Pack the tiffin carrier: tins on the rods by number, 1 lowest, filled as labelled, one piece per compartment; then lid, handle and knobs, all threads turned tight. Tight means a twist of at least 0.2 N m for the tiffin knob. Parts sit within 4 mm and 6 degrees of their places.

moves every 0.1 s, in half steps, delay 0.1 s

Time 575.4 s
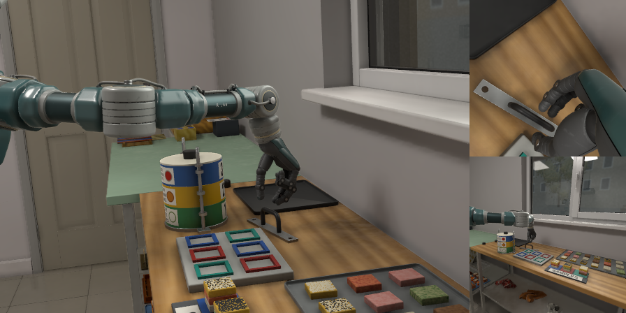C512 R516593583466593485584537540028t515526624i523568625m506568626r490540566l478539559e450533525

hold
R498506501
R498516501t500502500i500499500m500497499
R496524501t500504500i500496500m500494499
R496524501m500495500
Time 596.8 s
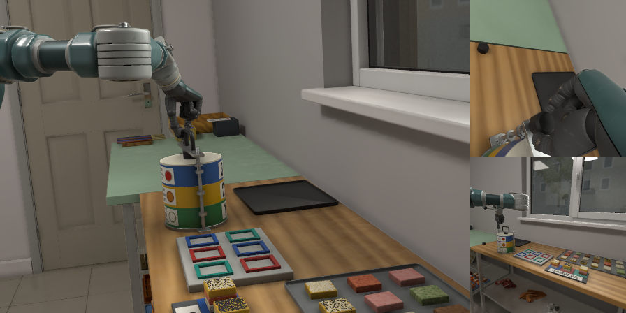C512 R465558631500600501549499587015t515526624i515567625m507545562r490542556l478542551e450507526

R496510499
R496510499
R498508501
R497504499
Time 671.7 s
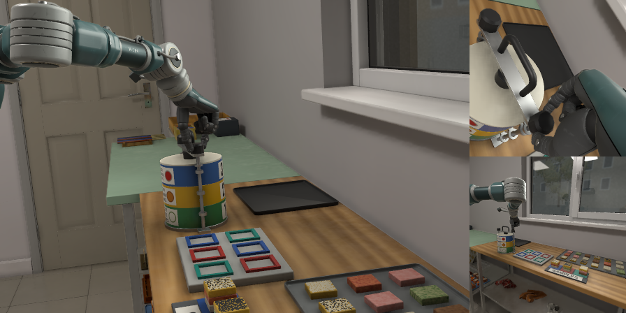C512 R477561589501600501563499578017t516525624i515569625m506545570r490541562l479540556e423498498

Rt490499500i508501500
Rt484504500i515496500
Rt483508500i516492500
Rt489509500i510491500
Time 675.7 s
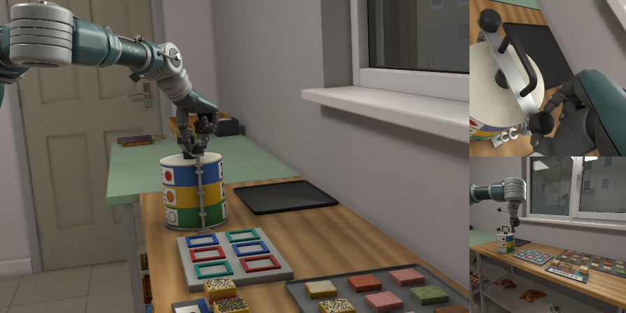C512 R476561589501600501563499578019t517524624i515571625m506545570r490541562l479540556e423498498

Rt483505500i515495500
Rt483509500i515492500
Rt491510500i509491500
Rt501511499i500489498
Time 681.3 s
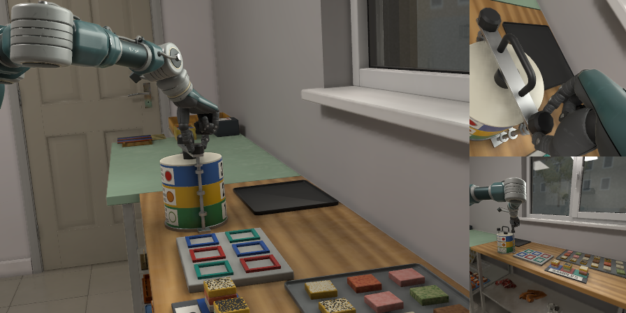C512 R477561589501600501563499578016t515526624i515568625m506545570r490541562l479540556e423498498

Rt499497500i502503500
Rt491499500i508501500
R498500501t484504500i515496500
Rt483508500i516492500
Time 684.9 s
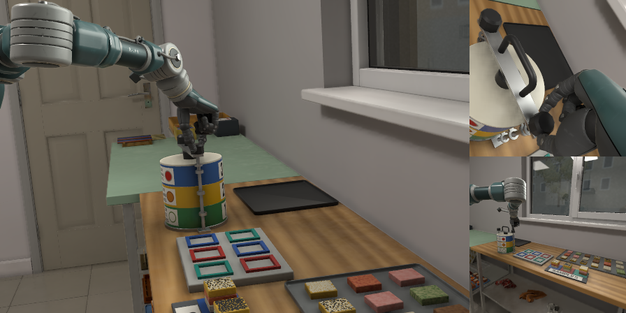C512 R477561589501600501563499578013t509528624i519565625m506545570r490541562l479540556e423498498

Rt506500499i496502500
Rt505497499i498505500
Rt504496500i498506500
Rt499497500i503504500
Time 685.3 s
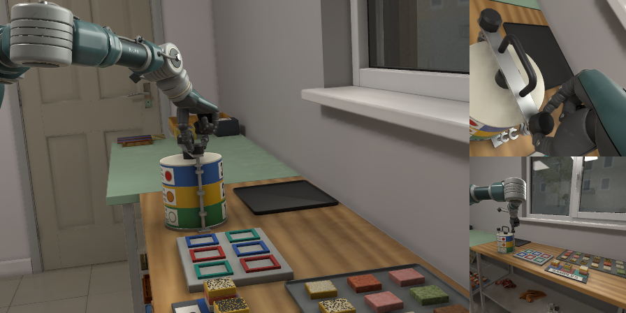C512 R477561589501600501563499578017t515525624i515569625m506545570r490541562l479540556e423498498

Rt490500500i510500500
Rt483505500i515495500
Rt483509500i515492500
Rt491510500i509491499
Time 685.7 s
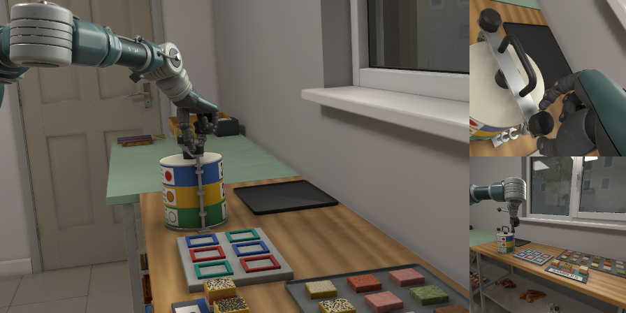C512 R477561589501600501563499578017t503525624i527569625m506545570r490541562l479540556e423498498

Rt501511499i500490498
Rt509513499i494488497
Rt510512499i492488497
Rt511507500i494492498
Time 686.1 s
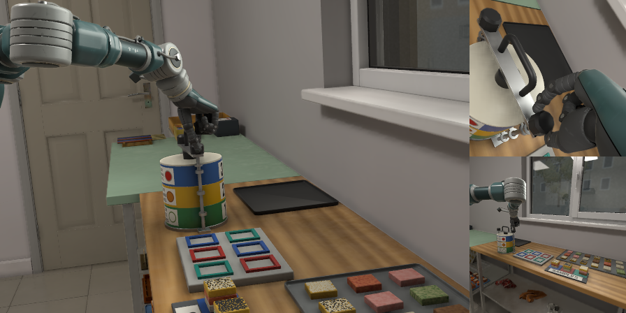C512 R477561589501600501563499578004t499534624i531560624m506545570r490541562l479540556e423498498

Rt511507499i494492497
Rt513507499i494492497
Rt514508498i493493497
Rt515508497i492493496
Rt516509497i492493496
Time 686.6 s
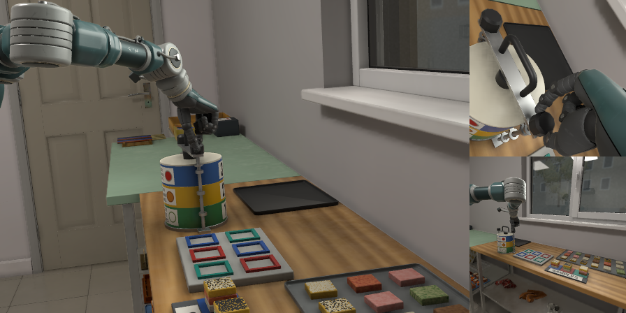C512 R476561589500600501563499578006t500532624i526561625m506545570r490541562l479540556e423498498

Rt518509498i493492497
Rt519511498i494492498
hold
Rt517507500i497497499
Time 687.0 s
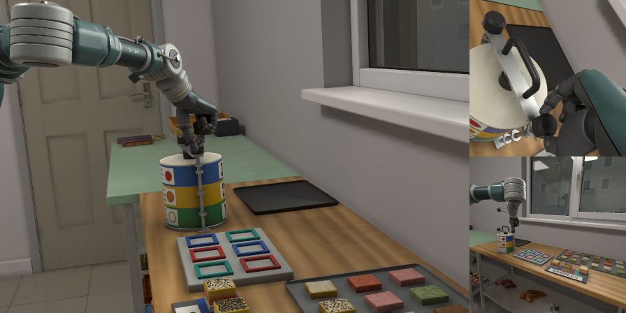C512 R476561590500600501562499579010t499529622i520562624m506545570r490541562l479540556e423498498

Rt517499501i496505500
Rt518494502i496510501
hold
Rt505497500
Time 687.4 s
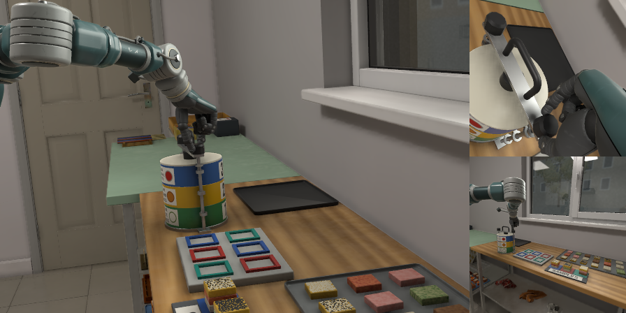C512 R476561590500600501562499579016t511525624i517566625m506545570r490541562l479540556e423498498

Rt500499500
hold
hold
Rm500500502r500499501l500500501
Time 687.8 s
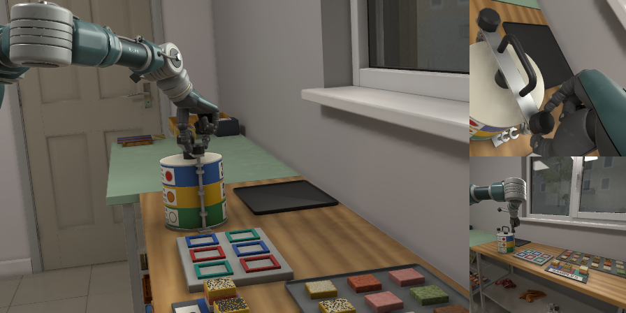C512 R477561588501600501563499578021t516522624i515572625m506545570r490541562l479540556e423498498

R498500501t499500500r500498503l500499503
Rm500500502r500499503
R498500501t499499500m500500502
R500502500500502500500r500500501
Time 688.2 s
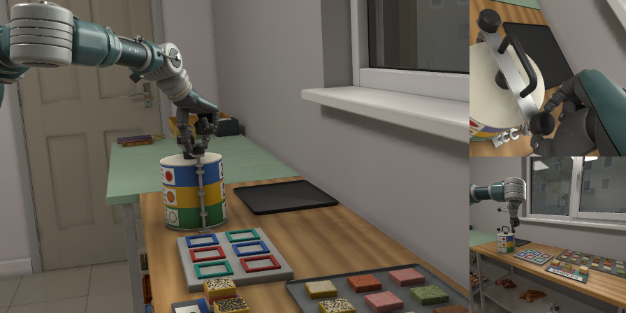C512 R477561589501600501563499578021t515522624i515572625m506545572r490540565l478540559e423498498

R502502499m500499501r500500501
Rm500499501
hold
Rm500500501
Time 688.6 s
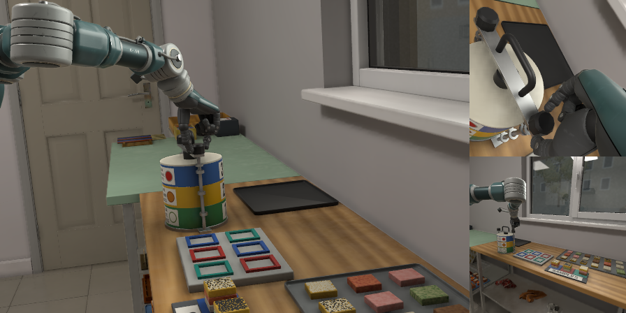C512 R477561588500600501564499577021t515522624i515572625m506544574r490540566l478539559e423498498

hold
Rt500505500i500495500
Rt500511500i501489500
Rt500511500i501488500
Rt500502499i500498499
Rt501513496i502487496m500500498r500500498l501500499
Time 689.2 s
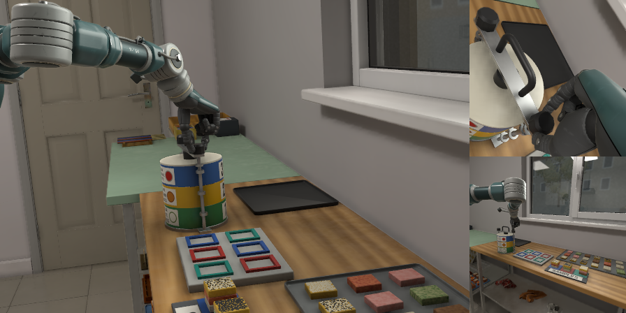C512 R477561588501600501564499577014t515526625i515567626m506544574r490540566l478539559e423498498

Rt503525491i504476490m500500497r500500497l501500497
Rt503530488i505471487
Rm500500497r500500497
Rt503531488i505470487m500500497r500500497l501500498
Rm500500497l501501498
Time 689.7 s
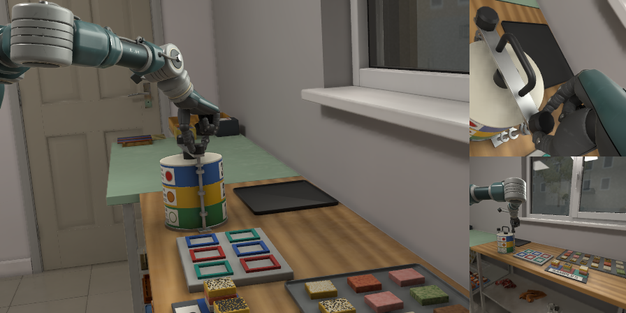C512 R477562588500600501564499577012t515528624i516565625m506544571r490540562l479539556e423498498

Rm500500497r500500497l500500498
Rm500500497l500500498
Rm500500497r500501497l500500498
R496498501499504498500
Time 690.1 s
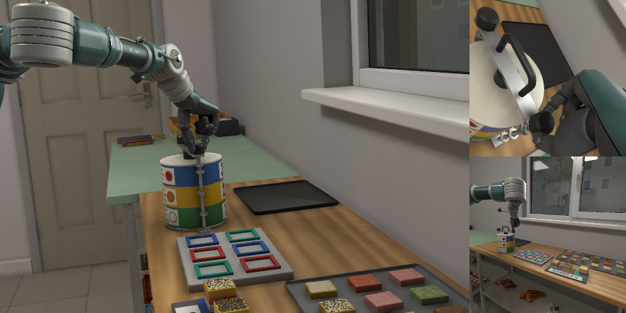C512 R477562588500600501564499577012t515528624i515565625m507544566r490540559l479540553e423498498

R496498501499510498500m500500497r500501498l500501498
R497500503500518500500
R497500503500524500500
R497500503500530500500t506532488i505471488m500501499r500501499l500501499
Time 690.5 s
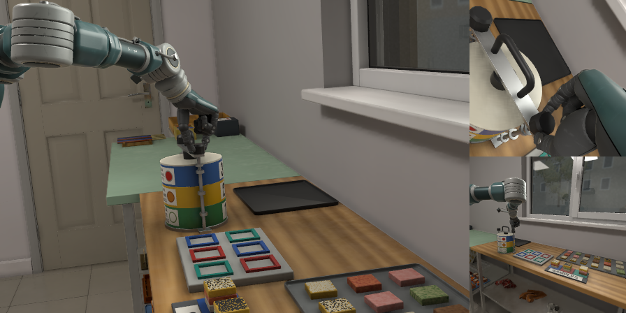C512 R477562589501600500570499571012t513528624i515565625m507544564r490541557l478541552e423498498

R497502503500532500500
R497502503500532500500
R498502505500532500500t511531488r499502499
R499502503500532500500
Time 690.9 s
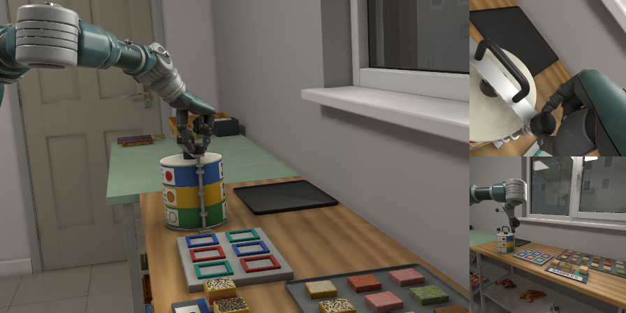C512 R477562589501600501584499554012t508528623i517565625m507545563r490542556l478542551e425498499

R499502503500532500500t515532488
R499502503498528501500
R498502501498522501500t518532488
R498502501500516500500t520532488
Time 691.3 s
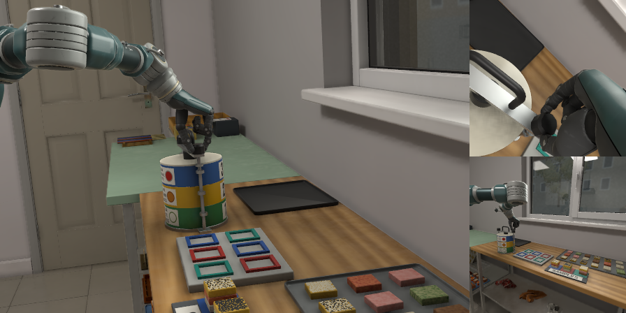C512 R477562589501600501594499534011t504528623i518564625m507545563r490543556l478542551e429500502

R498500501500494500500t522532487
hold
Rt523533487
hold
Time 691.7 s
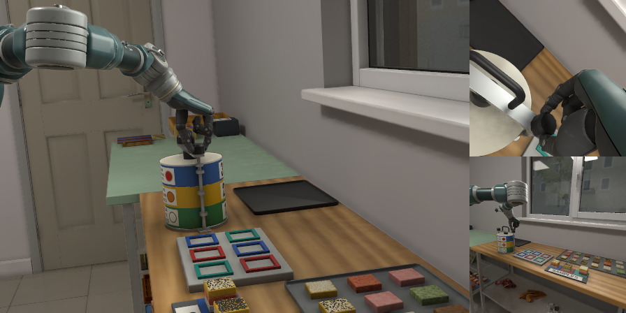C512 R477562589501600501593499538011t506528623i518563625m507545563r490543556l478542551e428499501

Rt524533486i502473488
Rt514519495i500484494
R499498503t501502500i500498500
Rt500499500i500501500
R498496501t501499500i501502500
Rt502499500i500502500
Rt502498500i500503500
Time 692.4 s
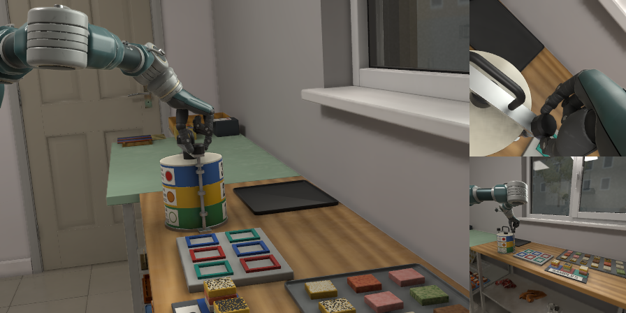C512 R477562589501600501593499537015t504525623i519565625m507545563r490543556l478542551e428499502

Rt505493500i499507500m500499504r500499502l500499501
Rt509494501i498508500m500498507r500498506l501498505
Rt508497501i497505500m500498508r500499504l500499504
R496490501t505501501i497500500m500500506r501497504l501498504
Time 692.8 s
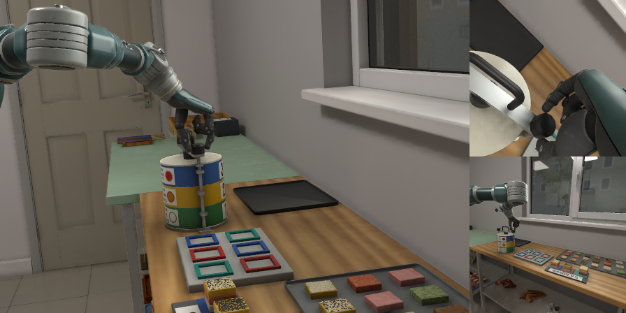C512 R477561589501600501593499537023t509520623i518572625m507544566r490542558l478541552e428499502

R496474501t502502500m500501504r501498504l501498503
R496450506499496498500t501500500i499501500m500501503l501499503
R492428518497490497500t501499500r500500502
R487428534496480495500r499500502
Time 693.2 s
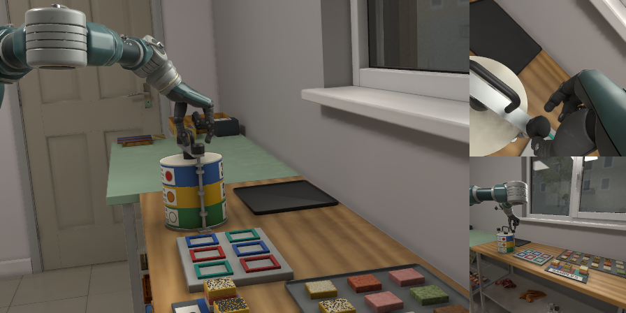C512 R477554590501600500592499538023t514521624i515573625m507544573r491539564l479538558e428499501

R480454552494470494500l500500501
R477480561491464493500r500501501l500500501
R479492565491462493500r500501501l500500501
R479496565493464492500
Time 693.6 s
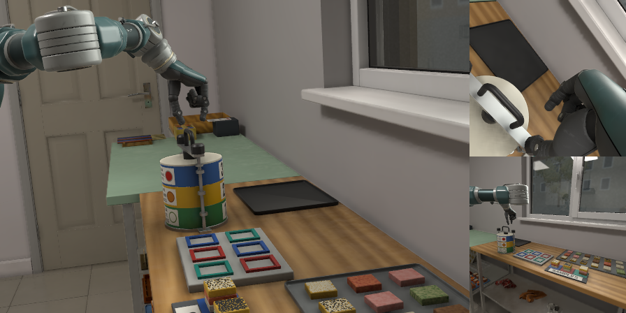C512 R474546599506600497584497555024t515520624i515574625m507544574r490539565l479539559e433500506

R476496564492464490500
R476496564492462490500
R476496564493462492500
R477496561493462492500
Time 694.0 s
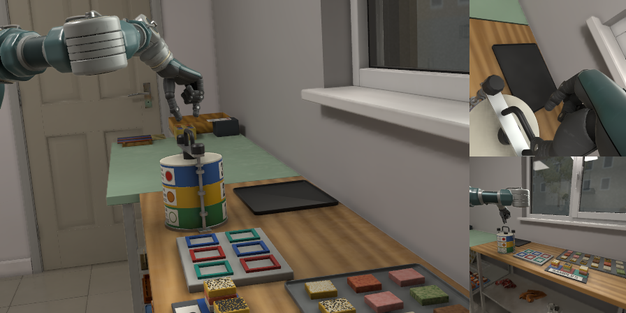C512 R469545614515599493563496578024t515520624i515574625m507544574r490540566l479539559e444504517

R477496561492462490500
R477508559493466492500
R478532552494470494500
R484548538494476496500
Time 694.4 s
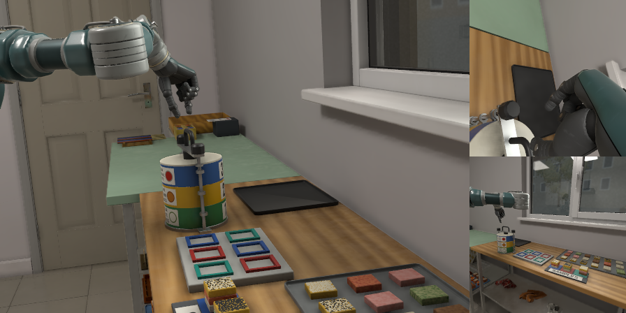C512 R465546627522597492541498591024t515520624i515574625m507544574r490540566l479539559e451507527

R490548520497486497500
R494536506
hold
hold
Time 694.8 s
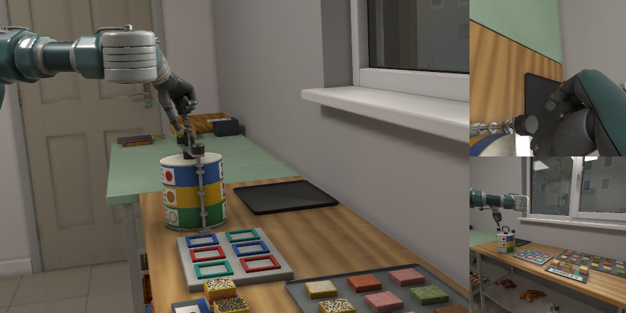C512 R464555631525597492532500595024t515520624i515574625m507544574r490540566l479539559e452509529

hold
hold
R497512499
R496524499
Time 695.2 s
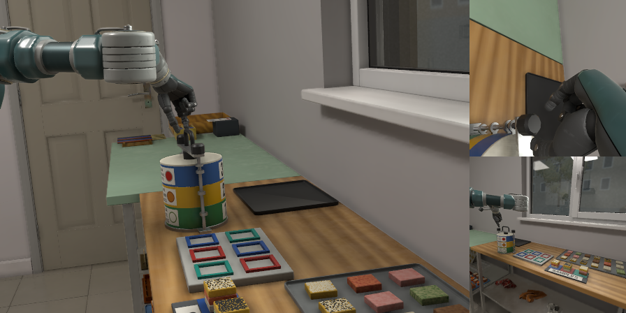C512 R464555631525597492532499595024t515520624i515574625m507544574r490540566l479539559e452509529

R496530499
R496524499
R496516499
hold
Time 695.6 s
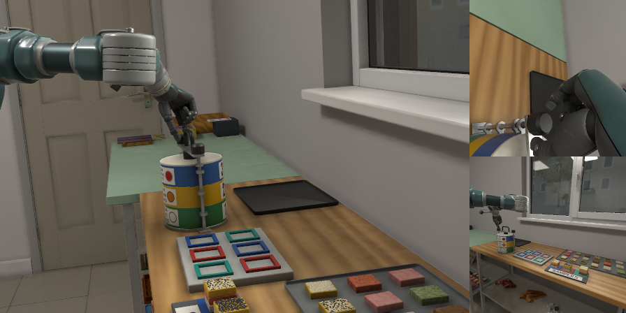C512 R464561630525597492533500595024t515520624i515574625m507544574r490540566l479539559e452510529

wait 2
Rt500505500i500495500
Rt500511500i500489500
Rt501512500i501489500
Ri501491500
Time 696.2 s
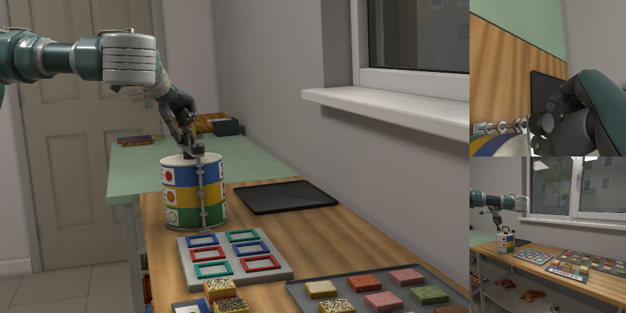C512 R464561630525597492533499595018t515524624i515570625m507544574r490540566l479539559e452510529

Rt501510497i502489497m500500499r500500499l500500499
Rt502521492i503478492m500500497r500500497l501500498
Rt503530487i505470486l501501497
Ri505471487m500500497r500500497
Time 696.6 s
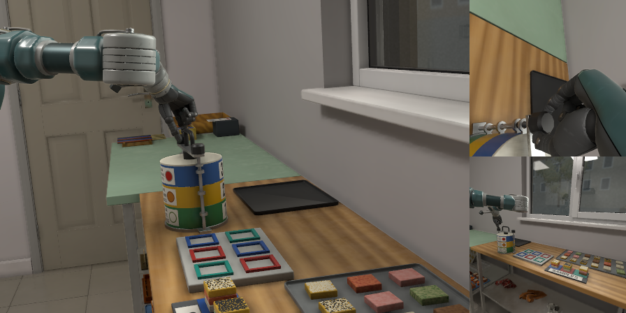C512 R464561631525597492533499595012t515528624i515566625m507544572r490540564l479539557e452510529

Rt503532488i505469487m500500497r500500497l501500497
Rm500500497l500500498
Rm500500497r500500497l500500498
Rm500500497r500501497l500500498
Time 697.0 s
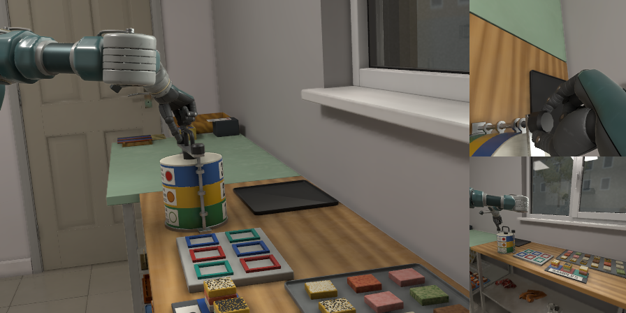C512 R464561630525597492533499594012t516528624i517566625m507544568r490540561l479539555e452510529

R494498500500498500500
Rm500500497r500501498l500501498
hold
R496498499500502500500i504468486m500500497r500501498
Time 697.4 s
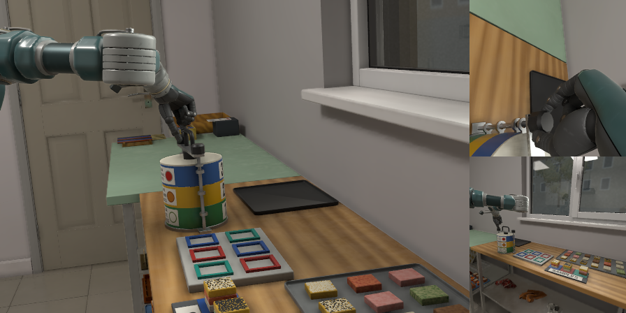C512 R464561630525596492533499595012t516529624i517566625m507544565r490541558l479540553e452510529

R496500499500508500500
R497502499500518500500m500501499l500501499
R499500498500526500500t504531488r499501499
R499500498498530501500
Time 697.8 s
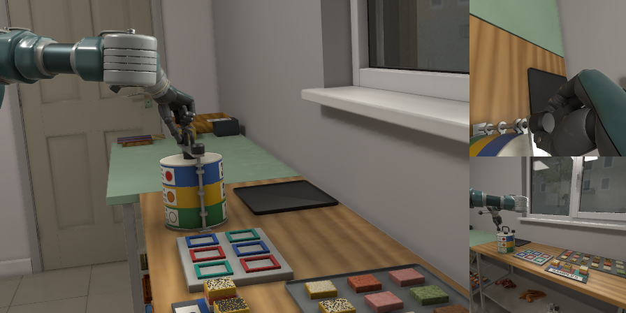C512 R464562630524597491540498591012t513529624i515566625m507544563r490542557l478541552e452510530

R499500498497532499500
R501500496499528498500
R501500496500520500500t509532488i506469487r500501500
R501500496498516501500
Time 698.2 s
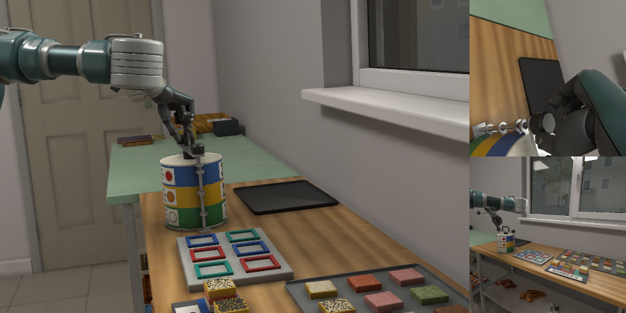C512 R464562631522597487557498582012t511528624i515566625m507545563r490542556l478542551e454512535

R501500496497514499500
R501502496497512499500
R501502496498512501500
R501500496498512501500
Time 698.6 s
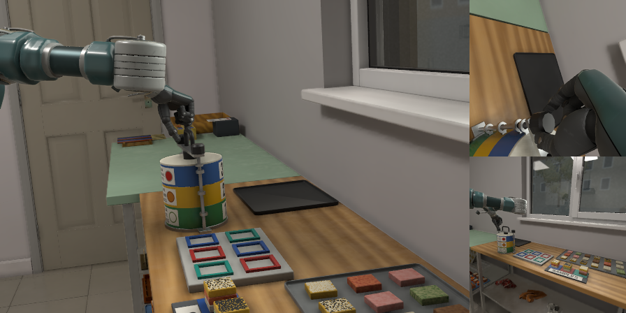C512 R464562631521597485564499577012t512528624i515566625m507545563r490543556l478542551e455513537

R501500496498512501500
R500502494500514500500
R499502496499514498500
R499500496497512499500
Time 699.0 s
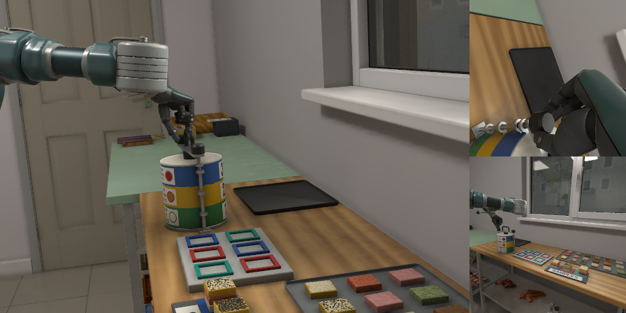C512 R464562631519597484570499572012t513529624i515566625m507545563r490543556l478542551e456514539

R501500496498512501500
R501500496498518501500
R500500494498526501500t510532487
R501502496497526499500
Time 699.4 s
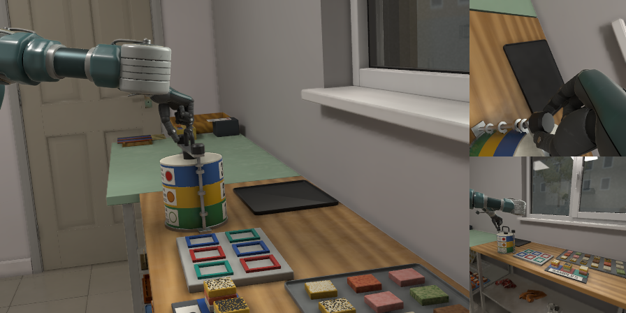C512 R464562631517597481577499564012t514528624i515566625m507545563r490543556l478542551e457515542

R501500496499520498500
R500500494500516500500
R500502494498514501500
R501500496498512501500
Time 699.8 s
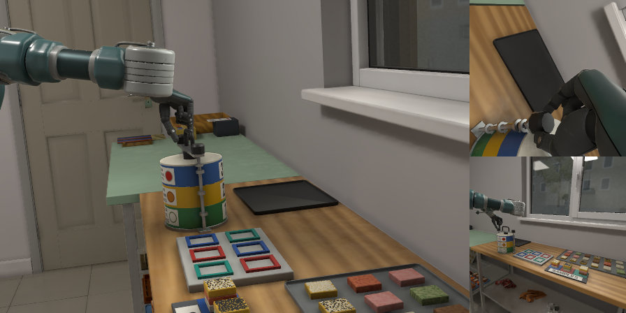C512 R464562631515597480584499554012t514528624i515566625m507545563r490543556l478542551e458517546

R499500496498512501500
R499502496500514500500
R497502497499514498500
R497502497497512499500
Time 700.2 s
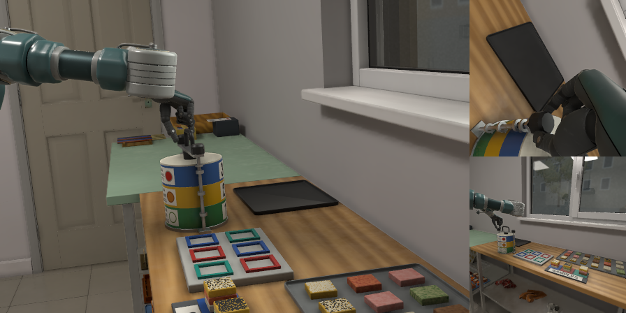C512 R464562630513597478589499546012t514529624i515566625m507545563r490543556l478542551e459518549

hold
hold
R497500497t506525492i504476492
Rt502509498i501492498
R497498497t500499500i500501500
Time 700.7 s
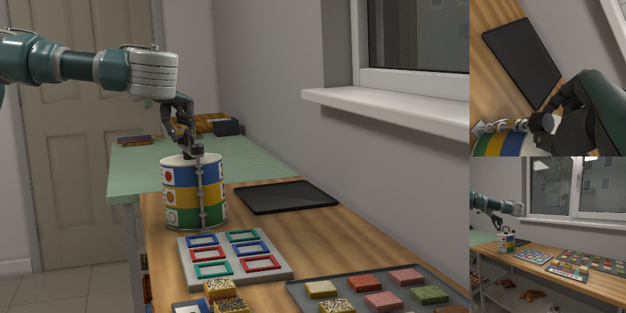C512 R464562630512597477590499544012t514528624i515566625m507545563r490543556l478542551e459518550

Rt500499500i500501500
Rt501498500i500501500
Rt501498500i500501500
Rt501493500i500505500m500499502r500499501l500499501
Rt501495500i500506500m500499505r500500503l500499504
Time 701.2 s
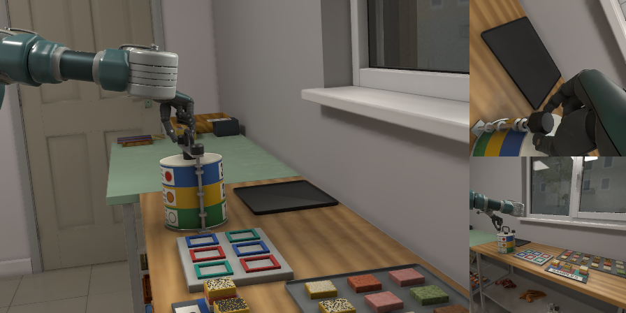C512 R464562630512597477590499544017t514526624i515569626m507545563r490543556l478542551e459518550

R496498501i500504500m500500506r500500504l500499503
Ri500500499m500500506r500499503l501499505
R496498501500494500500i500498500m499500506r500497504l501499504
R496498499500486500500r500498504l500500503
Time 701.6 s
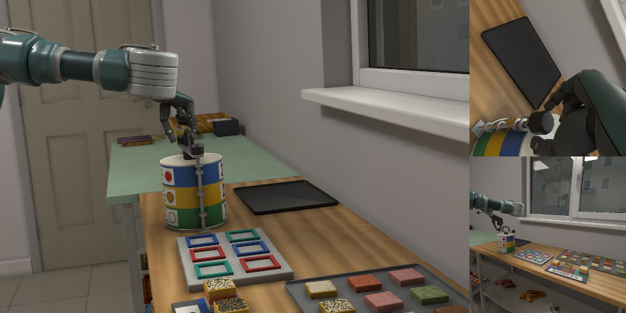C512 R464562630512596477590499544023t515521624i515574625m507544569r490542560l478540555e459518550

R496498499502476499500m500500503r500498504l500500502
R495498498502468499500r500500502
R495498498500464500500t500501500r500500502
R497498499500462500500m500500501l501500501
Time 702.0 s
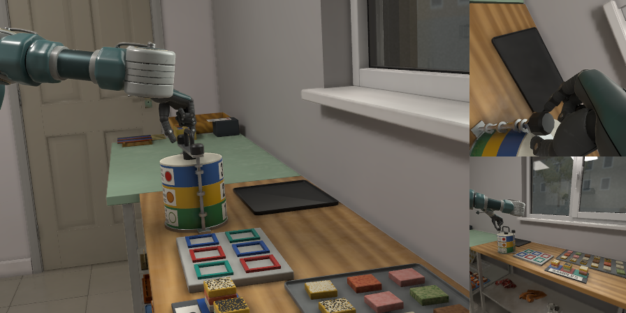C512 R464561630516597479582499557023t515521624i515573626m506544573r490540564l478540558e458517545

R497500499500462500500
R496500499500462500500l501499501
R496498499501460502500
R496498499501460502500
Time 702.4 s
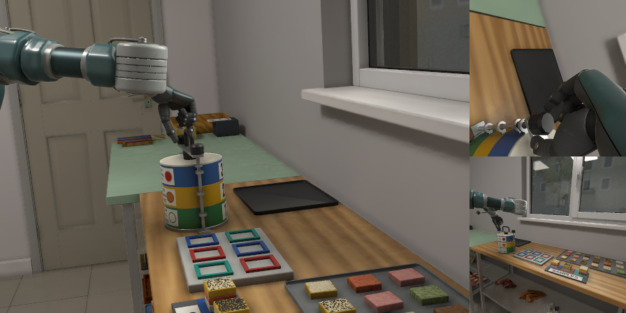C512 R464561630521596484563499577022t515521624i515572626m506544574r490540566l479539559e455514537

R497498497502464499500
R497498499502468499500
R497498499502474499500
R497498499500482500500
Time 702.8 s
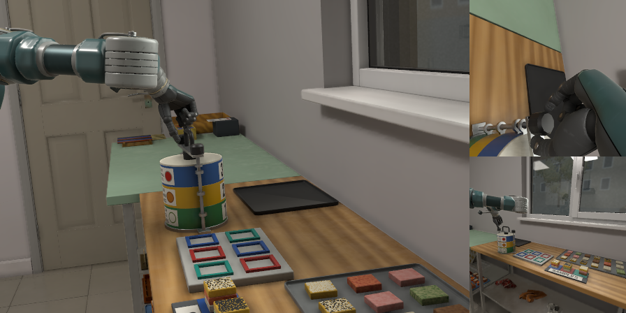C512 R464561630524597490540499592022t515521624i515572626m506544574r490540566l479539560e452511530

hold
R496498501500498500500
hold
hold
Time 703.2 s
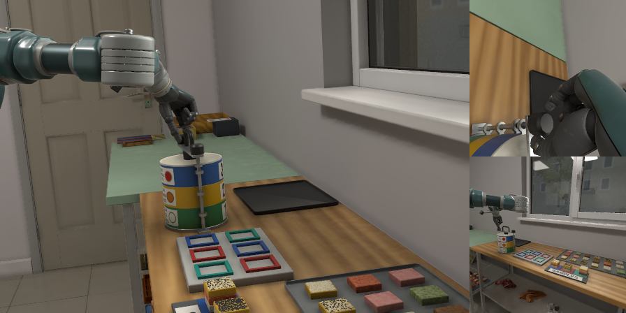C512 R464561630525597492533499595022t515521624i515572626m506544574r490540566l479539560e451510528

Rt500503500i500497500
Rt500509500i500491500
Rt500512500i501487500
Rt501507498i501493498m500500499l500500499
Rt502517494i503485494m500500497r500501498l500500498
